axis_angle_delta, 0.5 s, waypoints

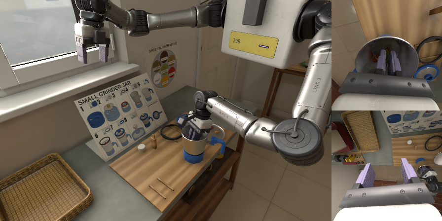R 642 -210 460, 21 1 -98, -94 -29 -20, 66. L 357 8 124, 24 -3 -97, -12 -99 0, 10. Base. Camera 776 465 645, -44 -72 -53, -84 54 -3

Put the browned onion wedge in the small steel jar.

right position: 0.0 0.0 0.0; gripper: 6.5
left position: 0.0 0.0 -0.7; rotation: -0.68 -0.64 -0.36 0.1; gripper: 2.6
base: 0.0 0.0 0.0
